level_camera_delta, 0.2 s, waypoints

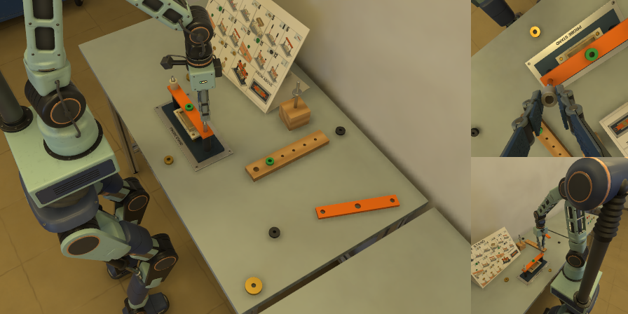R -95 975 862, 0 100 -1, -19 1 98, 23. Base. Camera 1168, -1 81 59, 100 1 0

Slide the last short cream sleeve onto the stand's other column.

R499503502501500500491 B500500500
